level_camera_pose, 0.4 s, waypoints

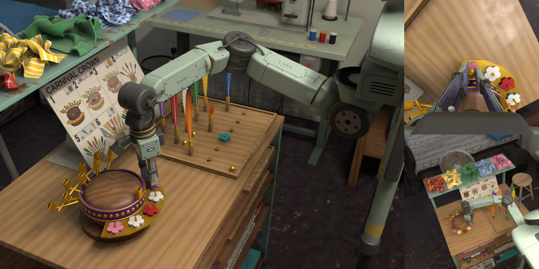R -130 778 959, 8 100 4, 43 0 -90, 14. Base. Camera 874, 0 56 83, 100 -1 0
R468694490508600504543500410014 B500500500

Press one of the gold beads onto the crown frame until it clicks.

R468697490508600504543500410000
